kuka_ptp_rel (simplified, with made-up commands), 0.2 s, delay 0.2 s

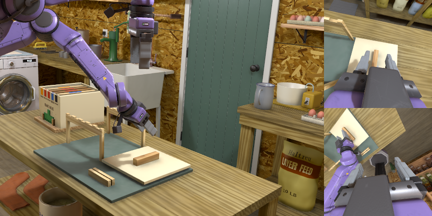R joints 140 -9 22 46 30 -115 60, 583 -71 1302, 0 0 -100, 0 -100 0, 94. L joints 118 3 30 81 -86 -56 126, 681 155 1019, 63 32 -71, 45 -89 0, 48. Torso joints 843. Base. Camera 316 -1119 1464, 30 92 -26, 95 -30 5

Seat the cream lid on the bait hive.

R: PTP_REL {A1 -0.22, A2 -0.02, A3 -0.02, A4 -0.29, A5 0.04, A6 -0.15, A7 0.04}
L: PTP_REL {A1 -2.30, A2 -1.07, A3 -0.96, A4 -1.84, A5 -1.02, A6 0.90, A7 0.99}
